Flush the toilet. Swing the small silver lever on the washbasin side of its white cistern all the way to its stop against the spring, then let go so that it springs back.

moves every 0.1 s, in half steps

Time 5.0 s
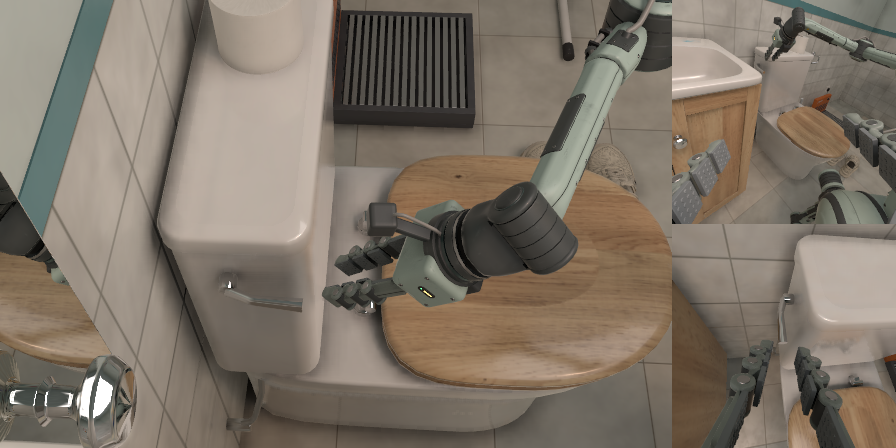C557 R499690355437574523534500594034e577660415 L615667244439527575563458566116e715707211

R540452487498502499540
R530466489501500498540
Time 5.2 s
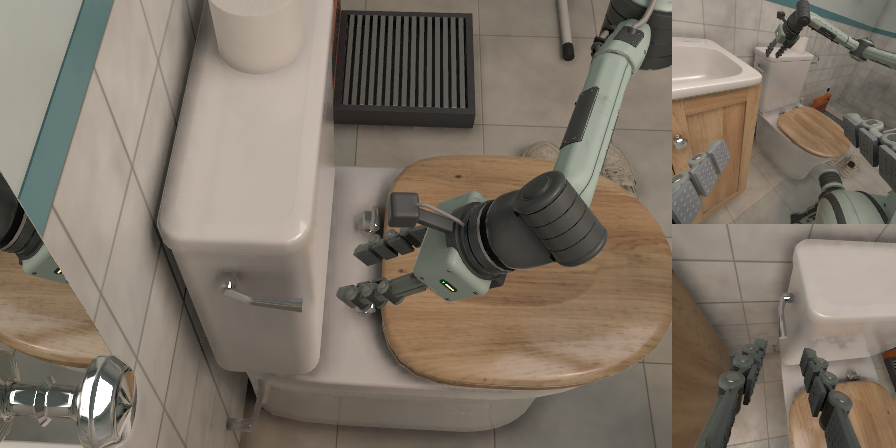C557 R503686354437574523534500594041e577660415 L615667244439527575563458566116e715707211

R516480493501500498540
R507494498500500500540
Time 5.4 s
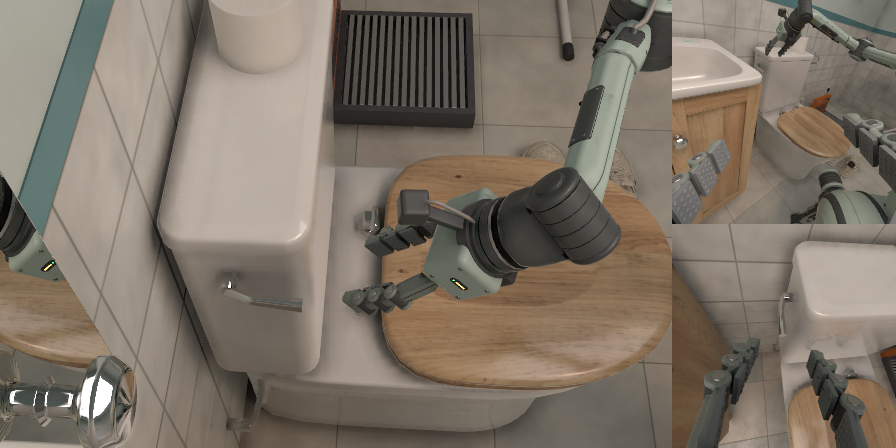C557 R504684353437575523534500594062e577660414 L615667244439527575563458566116e715707211

R500500500500500500540
R500500500500500500540
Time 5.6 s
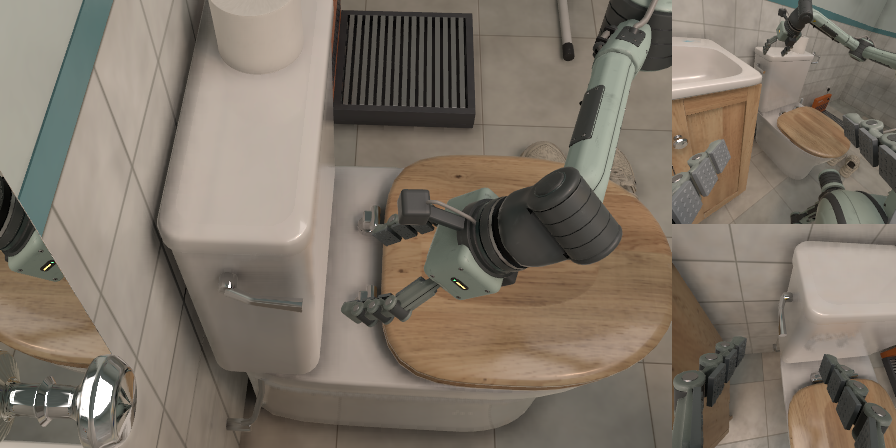C557 R504684354437574523534500594089e577660415 L615667244439527575563458566116e715707211

R500500500500500500534
hold
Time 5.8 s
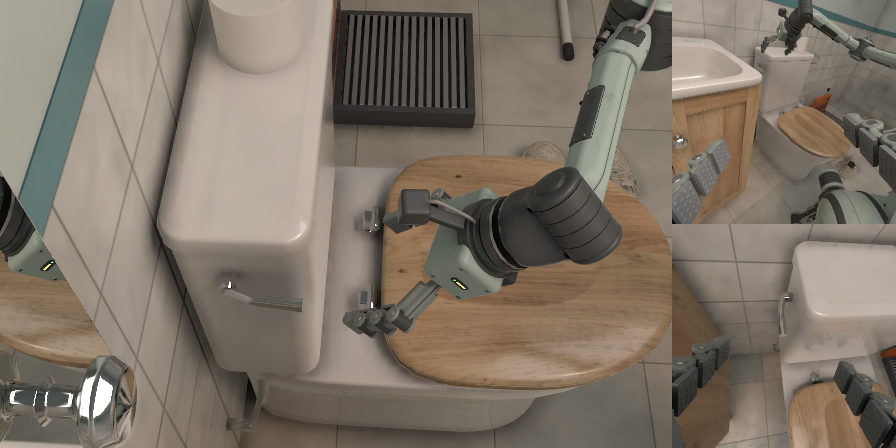C557 R504684354437574523534500594115e577660415 L615667244439527575563458566116e715707211

hold
hold
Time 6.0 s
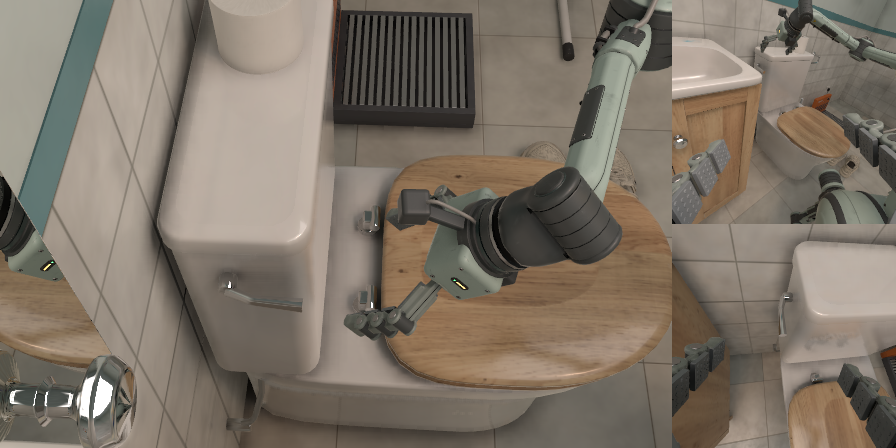C557 R504684354437574523534500594116e577660415 L615667244439527575563458566116e715707211

hold
hold
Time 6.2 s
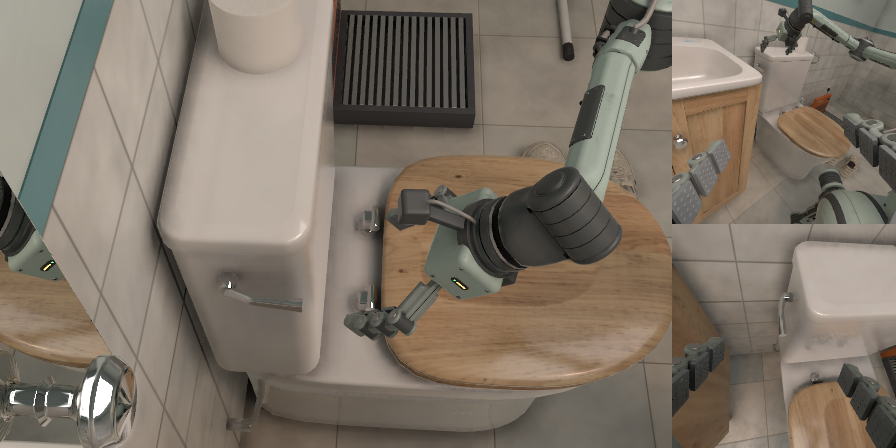C557 R504684354437574523534500594116e577660415 L615667244439527575563458566116e715707211

hold
hold
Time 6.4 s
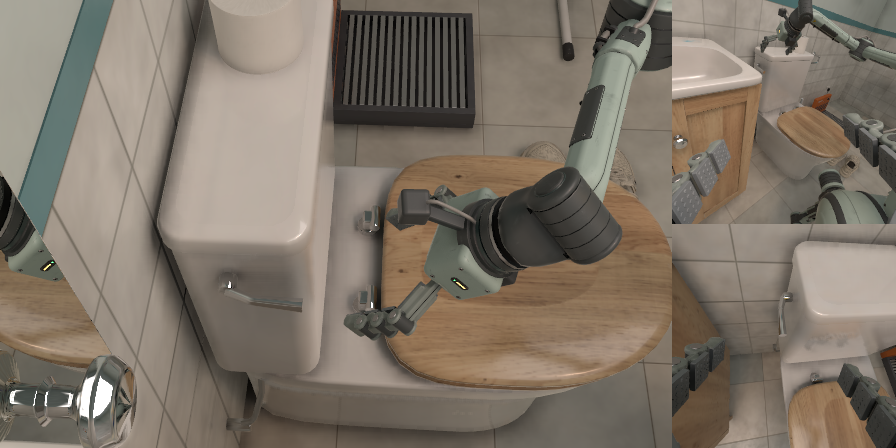C557 R504684354437574523534500594116e577660415 L615667244439527575563458566116e715707211

hold
hold
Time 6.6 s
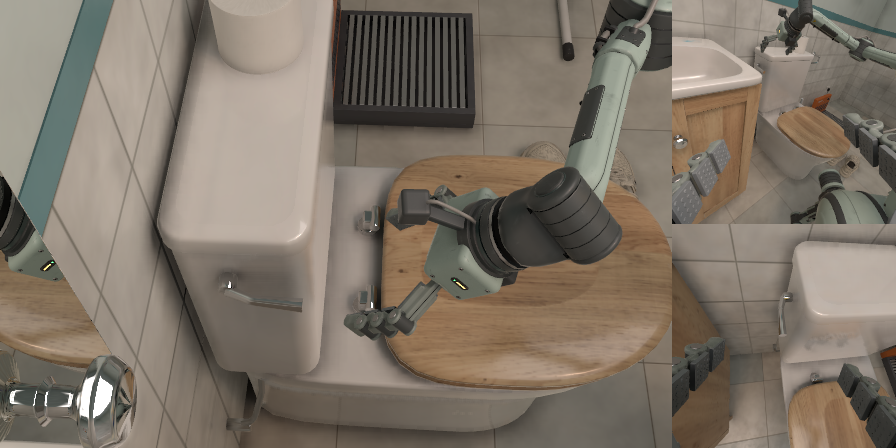C557 R504684354437574523534500594116e577660415 L615667244439527575563458566116e715707211

hold
hold
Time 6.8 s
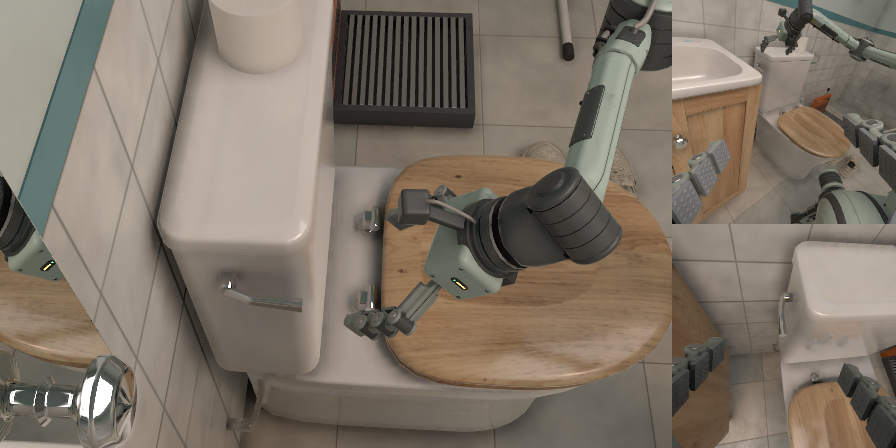C557 R504684354437574523534500594116e577660415 L615667244439527575563458566116e715707211

hold
hold
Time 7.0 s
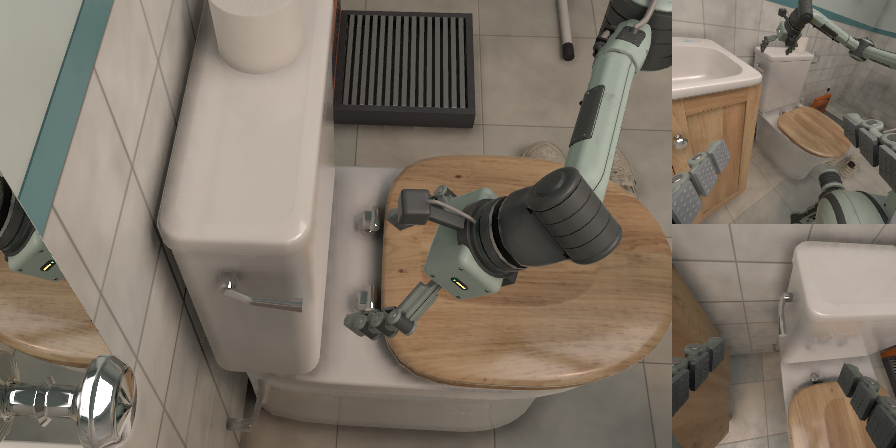C557 R504684354437574523534500594116e577660415 L615667244439527575563458566116e715707211

hold
hold
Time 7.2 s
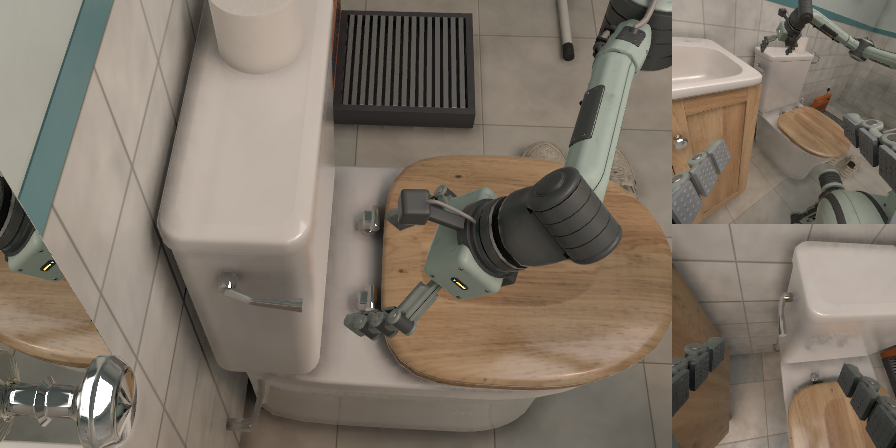C557 R504684354437574523534500594116e577660415 L615667244439527575563458566116e715707211

done
